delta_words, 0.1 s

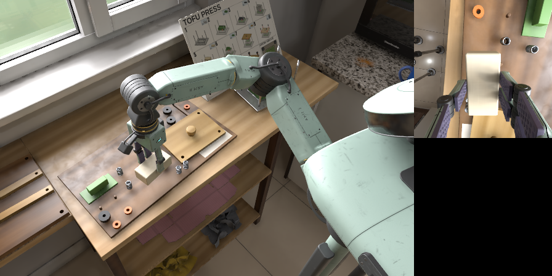R -147 753 560, -1 100 0, -78 -1 63, 48. Base. Camera 864, 0 76 65, 100 -1 0

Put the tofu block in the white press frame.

R right 24 up 12 away 46 cw 2 close 2 B500500500
